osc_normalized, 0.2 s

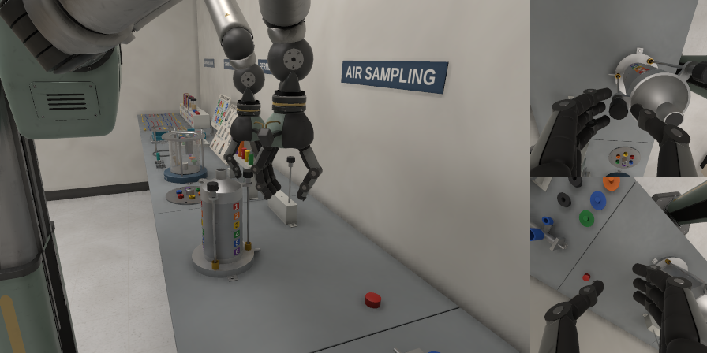R 411 -262 296, 1 0 -100, -70 71 -1, 42, tips 0 -31 145, 23 29 147, 0 29 147, -23 28 146. L 419 -2 251, -1 0 -100, -100 -1 1, 36, tips 0 27 144, 23 -19 145, 0 -27 146, -23 -19 145. Base. Camera 152 -817 527, 34 88 -32, 93 -36 2

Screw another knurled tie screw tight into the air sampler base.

[0.000, 0.000, 0.000, 0.000, 0.000, 0.000, 0.33, 0.000, 0.000, 0.000, 0.000, 0.000, 0.000, 0.000, 0.000, 0.000, 0.000, 0.000, 0.000, 0.000, -0.002, -0.002, 0.001, 0.001, 0.041, 0.45, 0.000, -0.013, 0.007, 0.000, 0.000, 0.000, 0.000, 0.008, -0.003, 0.000, -0.007, 0.003, 0.000, 0.000, 0.000]
